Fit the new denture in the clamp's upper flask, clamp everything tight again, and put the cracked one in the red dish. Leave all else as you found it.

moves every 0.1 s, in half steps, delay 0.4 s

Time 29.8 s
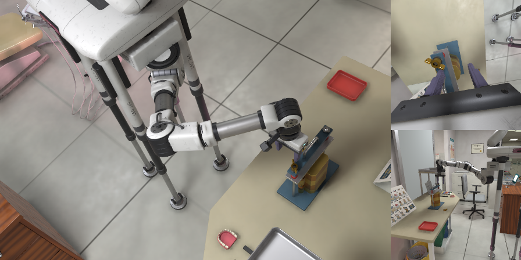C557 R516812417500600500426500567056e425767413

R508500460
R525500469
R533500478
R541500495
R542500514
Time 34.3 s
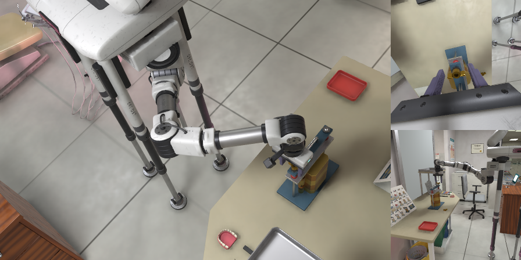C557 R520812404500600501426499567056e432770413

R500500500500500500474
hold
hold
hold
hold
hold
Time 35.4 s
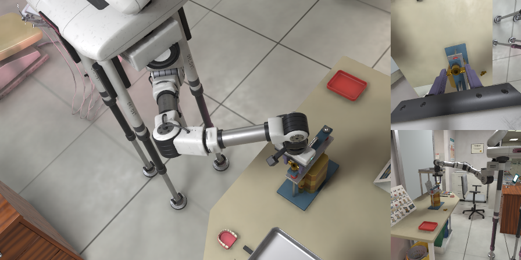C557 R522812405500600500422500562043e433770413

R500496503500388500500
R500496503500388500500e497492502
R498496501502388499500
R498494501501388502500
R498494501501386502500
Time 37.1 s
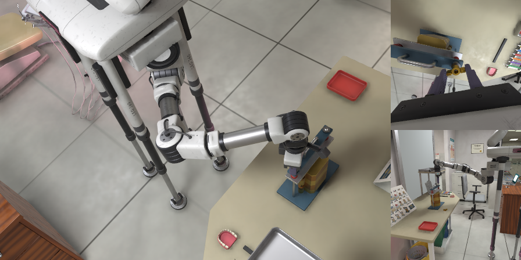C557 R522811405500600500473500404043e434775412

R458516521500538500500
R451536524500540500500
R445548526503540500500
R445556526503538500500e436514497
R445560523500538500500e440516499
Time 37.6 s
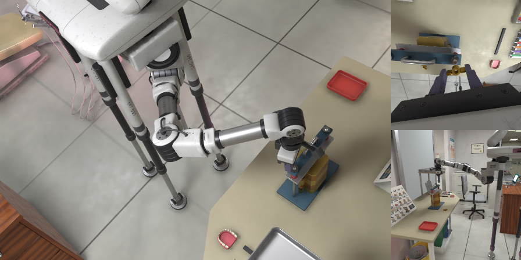C557 R517809408500600499452499412043e428773412

R448562521500540500500e441520501
R450564517502540499500
R452566513502540499500
R455568510501540502500
R457568509501538502500
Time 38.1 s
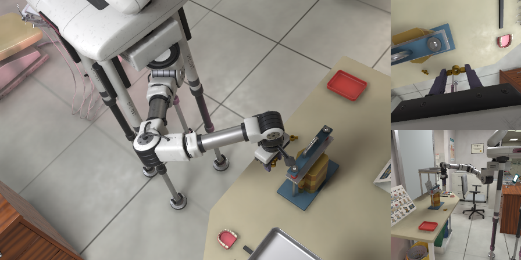C557 R503823414500600499425499434043e412778411

R459572505500538500500
R461574501500540500500
R466576498500540500500
R471576494500538500500
R476576491500538500500
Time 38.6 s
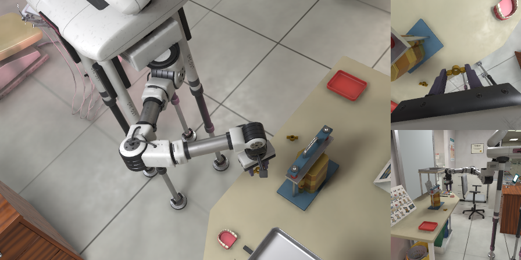C557 R491841416500600500406500465043e399785412

R482574486500540500500
R489566488500536500500
R496554491500530500500
R499540496498520501500
R499528498498510501500
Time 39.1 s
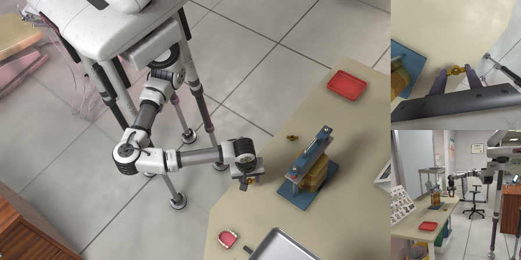C557 R483861415500600500400500501043e393794413

R500516500
hold
R500502500
hold
hold
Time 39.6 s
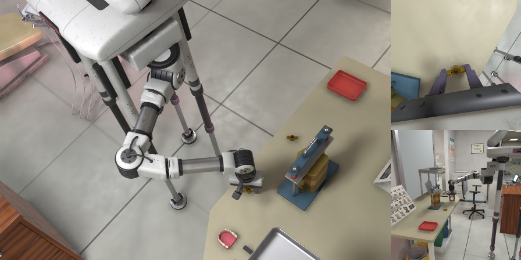C557 R482873413499600500402500521043e393799413

R500502500500500500513
hold
hold
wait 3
R500492500
R500480500
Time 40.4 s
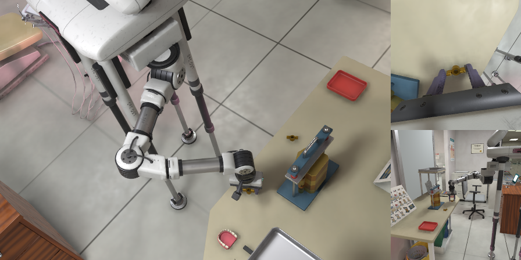C557 R482873413500600500402500521056e393799413

R504454505500502500500
R507426512500508500500
R515404521500512500492e509460498
R525396527500514500500
R531394529500516500500
R537394530500516500500
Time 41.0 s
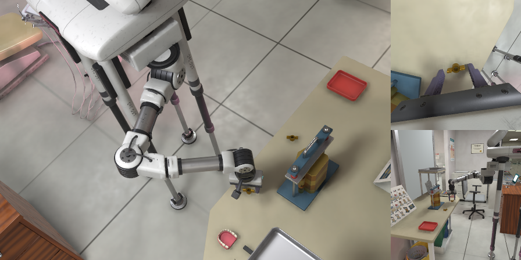C557 R483866414500600500402500522056e393794413

R544396530502516499500
R550398528503516500500
R555402524501516502500
R564406523500516500500
R571414520500516500500
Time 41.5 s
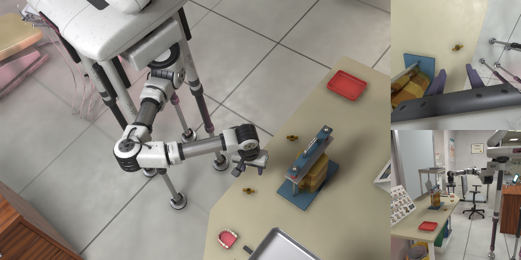C557 R490839421500600499406500535048e401780412

R579420516500514500500
R590428511500514500500
R599438507500516500500
R603454502500516500500
R605470495499516498500
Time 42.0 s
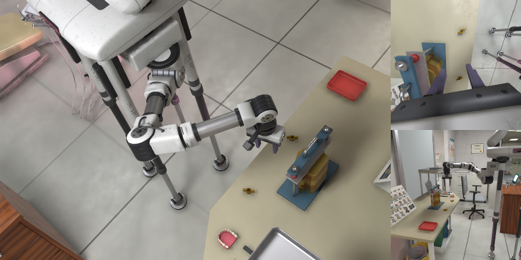C557 R506814427500600500412500548048e420767413

R593486491499516498500
R570498491499514498500
R543506491497512500500
R522508493499510498500
R509508496500506500500
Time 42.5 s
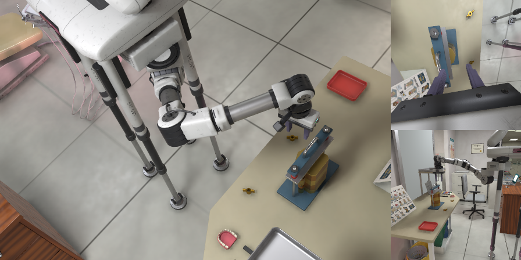C557 R532801429500600501420499560048e446761419

hold
hold
hold
hold
hold
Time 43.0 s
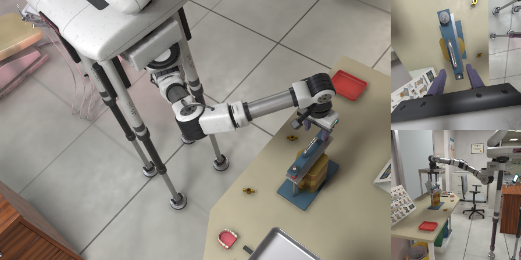C557 R540802427500600501425499567048e452762421

R499504498
R494514495
R484542485499502498500
R477566475
R479572478
R488560487
R494542495
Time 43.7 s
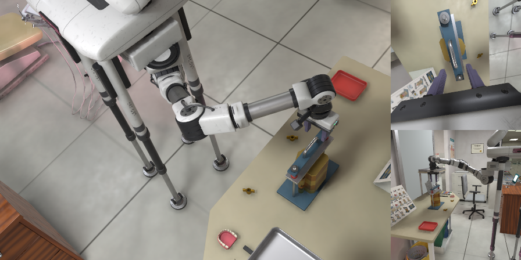C557 R540804426500600500425500567048e450763420

R497526500
R500512500
hold
hold
R500500500500500500470
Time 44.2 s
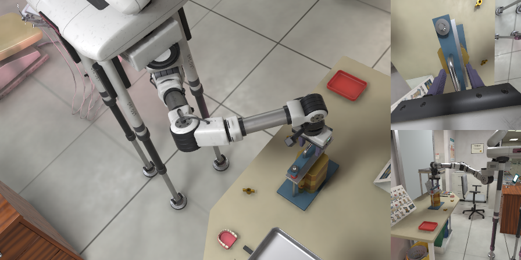C557 R536819422500600500426500567048e446769416

hold
hold
hold
hold
hold
hold
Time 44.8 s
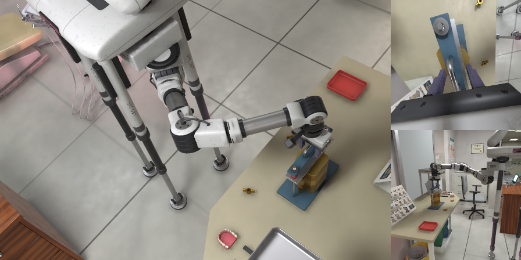C557 R536820422500600500426500567035e446770416

hold
R498498501
R498494501
R498478501
R498460501
R498448501
R500450503
R500464503
R500478500
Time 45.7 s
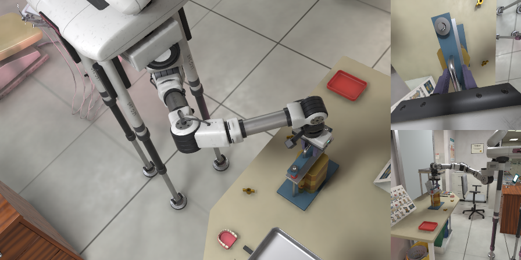C557 R536818422500600500426500567030e446768416

R499490498
hold
hold
hold
hold
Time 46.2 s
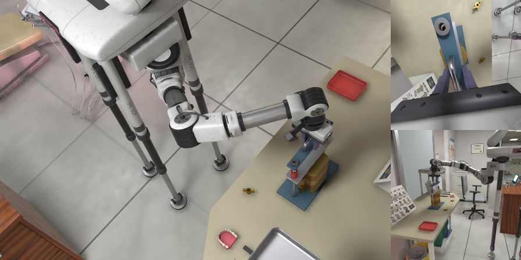C557 R536810422500600500426500567030e446765418

R489494508
R476494515
R461502524
R449514532
R446528535
R446536532
R451546528
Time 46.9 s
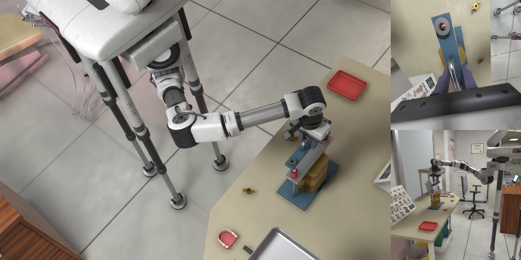C557 R533810424500600500426500567030e442764417

R454550529
R458554528
R463556524
R465560520
R467562519
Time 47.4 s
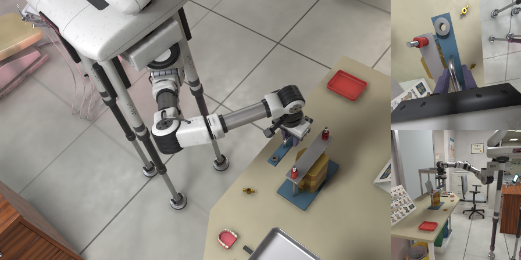C557 R519820432501600500426501567030e429768413

R470562520
R473564517
R476566515
R479566513
R481568511500498500500
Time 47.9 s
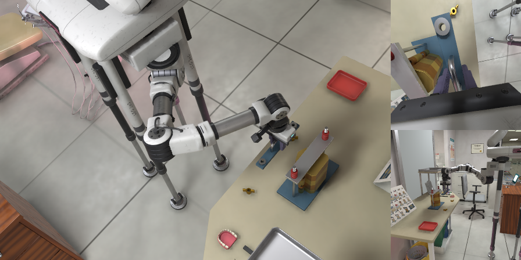C557 R510837438500600500426500567030e423774411

R484568509
R489570508
R492568506
R495560504
R497548502
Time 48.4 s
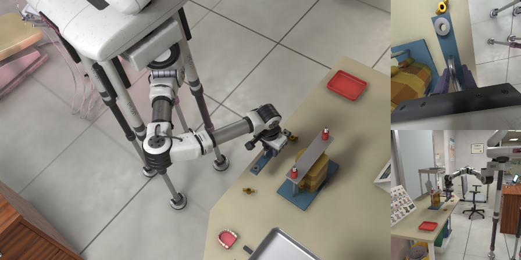C557 R505856441500600500426501567030e421783409

R498532501
R500520500
hold
hold
R500502500500500500518
